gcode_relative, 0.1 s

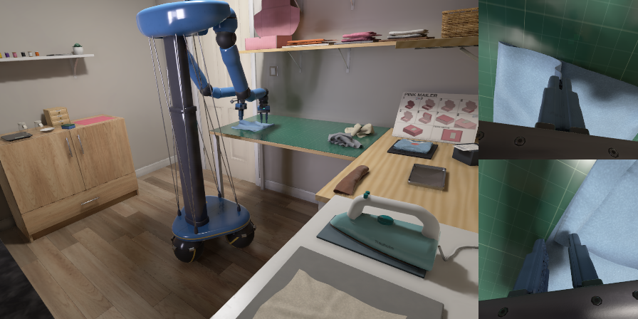R 554 -118 856, 0 0 -100, -58 82 0, 27. L 532 99 863, -10 0 -99, 99 0 -10, 2. Base. Camera -1194 -1401 1380, 70 62 -36, 65 -76 -6

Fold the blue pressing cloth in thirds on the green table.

T1 G91 G1 X-0.1 Y3.3 Z0.0 A0.0 B0.0 C3.9 S30.3
T2 G91 G1 X0.0 Y0.0 Z0.0 A0.0 B0.0 C0.0 S1.6
